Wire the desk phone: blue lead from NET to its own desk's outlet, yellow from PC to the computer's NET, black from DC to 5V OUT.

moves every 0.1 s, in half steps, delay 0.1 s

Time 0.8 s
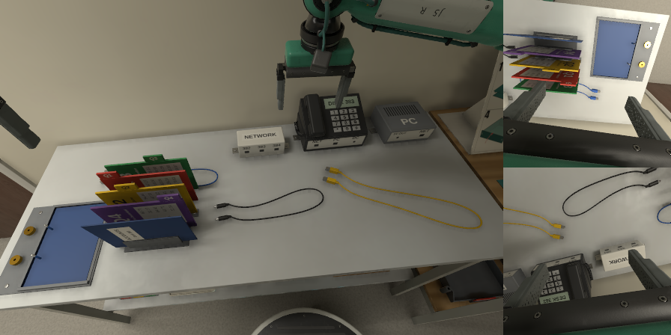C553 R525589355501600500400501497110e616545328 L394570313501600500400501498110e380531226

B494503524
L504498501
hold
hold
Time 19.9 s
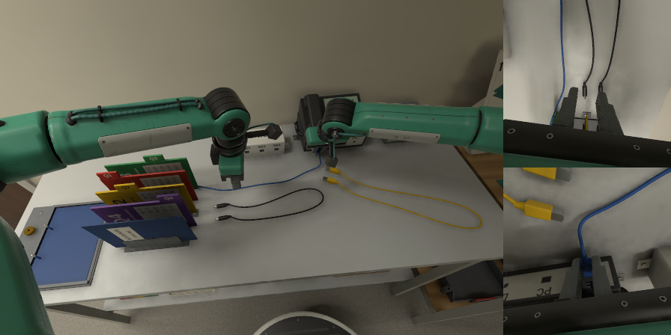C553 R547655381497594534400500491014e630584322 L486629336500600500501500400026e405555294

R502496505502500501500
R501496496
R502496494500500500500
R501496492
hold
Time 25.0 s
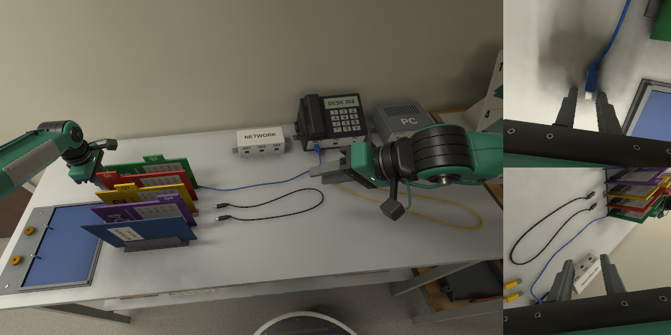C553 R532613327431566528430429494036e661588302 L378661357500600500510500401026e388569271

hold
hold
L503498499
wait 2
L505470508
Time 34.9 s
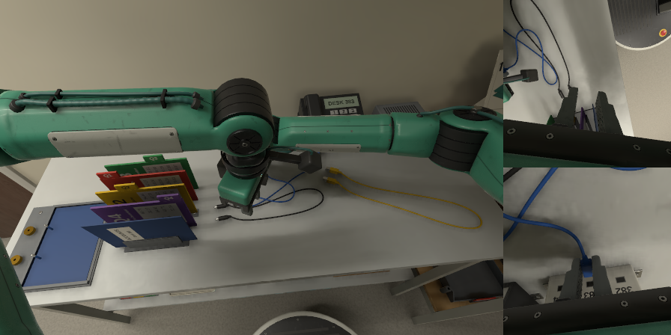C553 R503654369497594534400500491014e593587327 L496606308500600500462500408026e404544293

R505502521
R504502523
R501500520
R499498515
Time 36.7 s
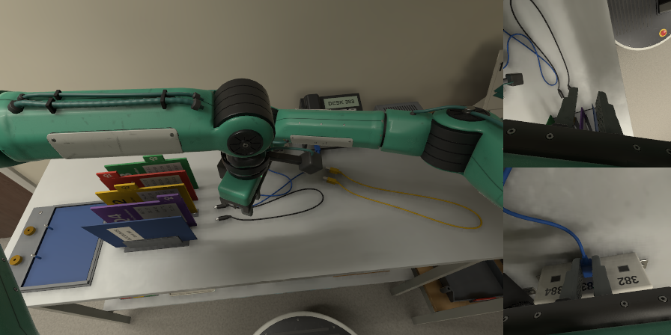C553 R503655377498594534400501491014e589586326 L496606308500600500462500408026e405544293

R503496499502500501500
R504496495
R503496493
hold
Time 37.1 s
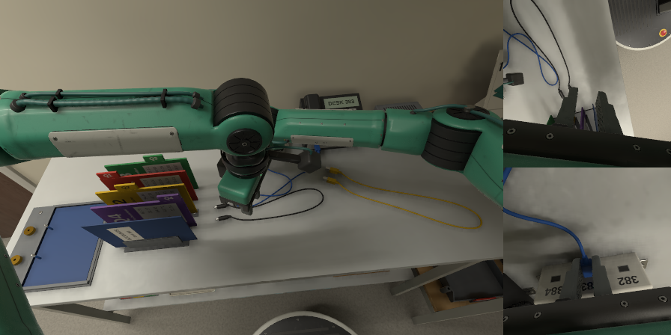C553 R503655377498594534400501491014e590586327 L496606308500600500462500408026e405544293

R502496494500500500500
hold
hold
R503496497500500500514
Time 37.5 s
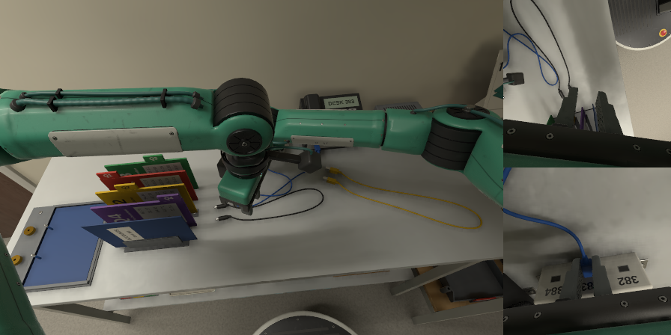C553 R503656377497594534400500491014e590586327 L496606308500600500462500408026e405544293

R503492497
R505470487
R512446475499500502508e525484507
R534432457498500512500e573488506
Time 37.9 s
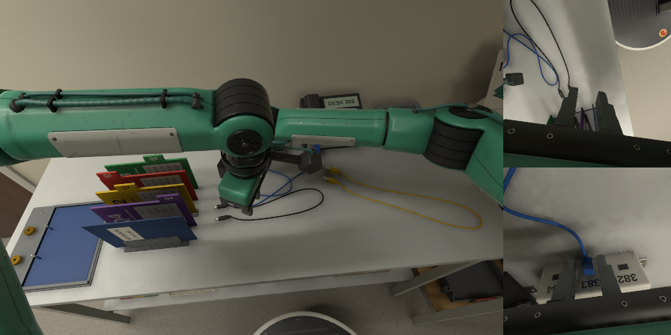C553 R503653376497594534400501491028e591585327 L496606308500600500462500408026e405544293

R558432445497500525500
R577436438497500531500
R583440435496500533500 L508498501
R583448433495500535500 L524502520
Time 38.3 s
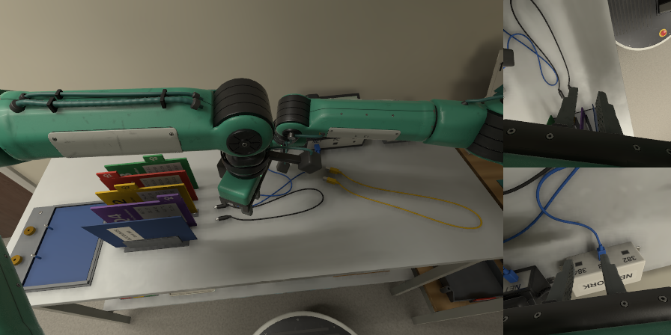C553 R514639366484593533401486491036e613583327 L496606308500600500462500408026e405544293

R586452432495500535500 L546506543
R590460432497500535500 L573510567
R593470431496500537500 L590514579e592502567
R596480430495500536500 L594520585502500501500
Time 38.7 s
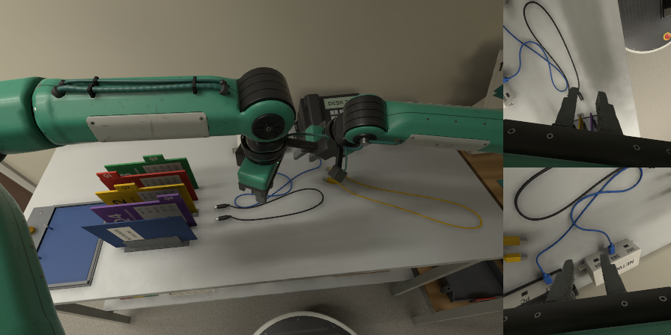C553 R532629352461586532408461492036e644584316 L505607317500600499462499408026e414545301

R594488429495500535500 L594528585
R589494429496500533500 L591540582
R583496435497500531500 L585552580
R562498451498500523500 L578566575
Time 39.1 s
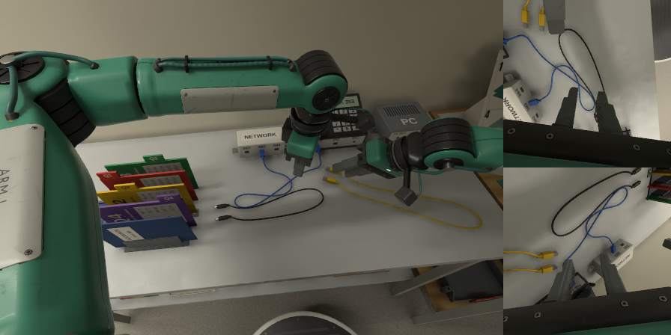C553 R552626337440574529421439493036e673584292 L525614335499600499462499408026e435549314

R540498468499500515500 L573576571e592544529
R517498483499500508500 L572582570
L570582570503498499500
L569584567
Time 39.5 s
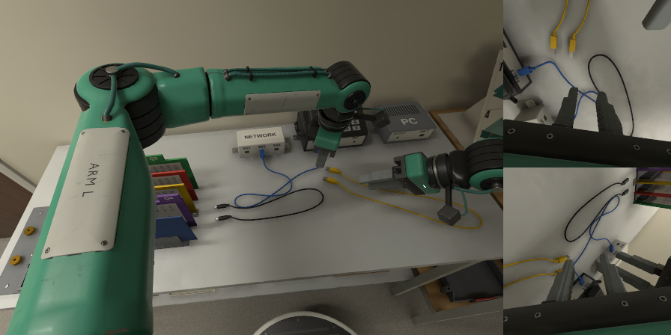C553 R562626330431566529430429494036e684580277 L542630351499600499462499407026e455558320

L563578560
L541570539e570544497
R499498497 L515554516
L501530503
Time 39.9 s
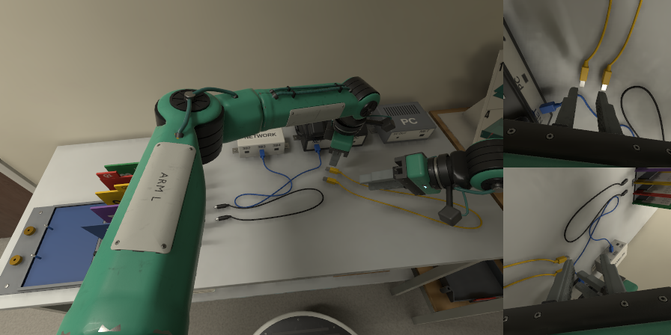C553 R562626330431566529430429494036e684580277 L555647363499600499463498407026e474569321

hold
L498498499503500499500
hold
hold
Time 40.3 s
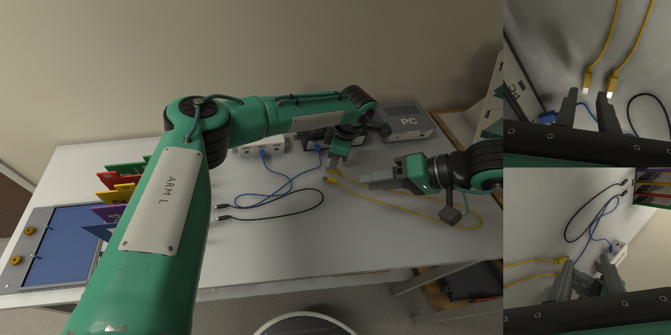C553 R562626329431566529430429494036e684580277 L555651363500600500463500407026e475571321

hold
R496500499 L496498499
R494500498 L494498498
hold
hold
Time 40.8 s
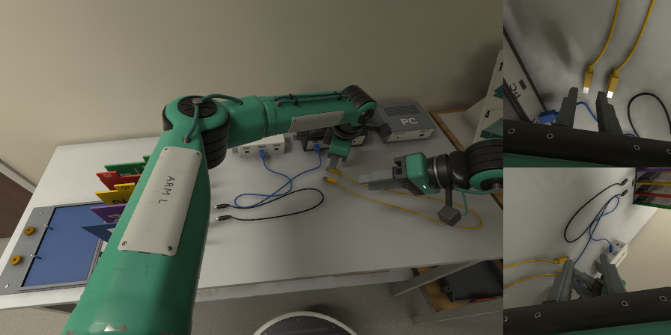C553 R562626330431566529430429494036e684580277 L555651363500600500463500407026e475571321

hold
L490516505500502500500
L481532510
L482538508
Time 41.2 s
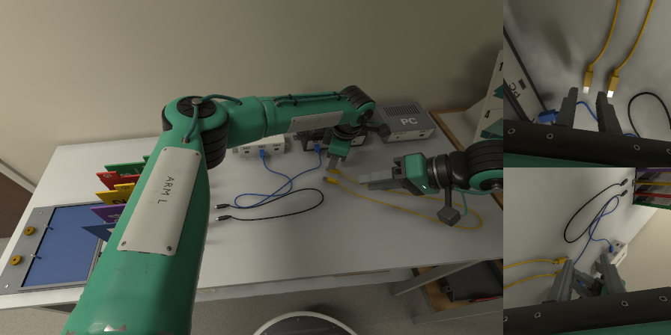C553 R562626329431566529430429494036e684580278 L554652364500600500463500407026e475572320

L490532505
L496524499
L499514497
L499506497
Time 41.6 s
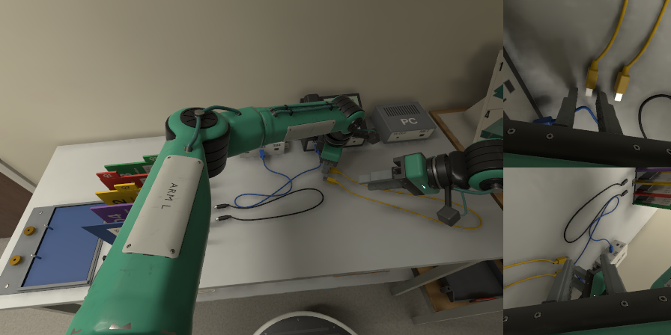C553 R561626330431566529430429494036e684580278 L552659365500600500462500407026e475577320

hold
hold
L498498499500500500474
hold
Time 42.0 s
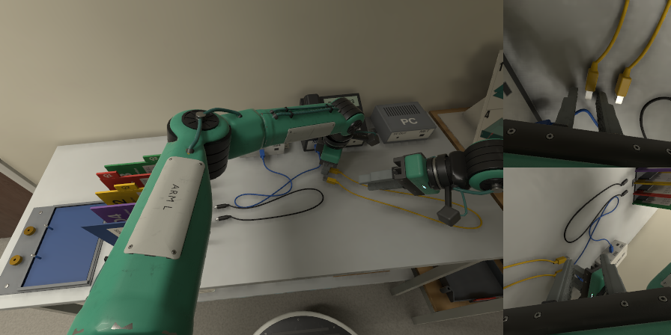C553 R562626330431566529430429494036e684580277 L552661365500600500462500407026e475577319

hold
hold
hold
hold
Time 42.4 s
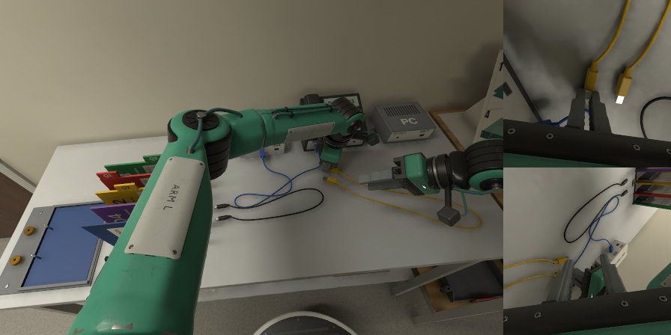C553 R562626330431566529430429494036e684580278 L552661365500600500462500407007e475578319

L498466495501502498500e492476505
L497438490504508495500
L495434485513526488500
L492446476523544479500
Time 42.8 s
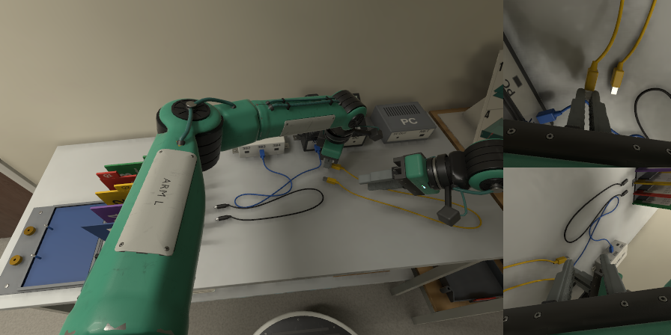C553 R562626330431566529430429494036e684581278 L552653364502600503458504409007e472573320

L492452471527550474500
L493452469529552475500
L494458466529554475500e415488482
L495464464528554472500
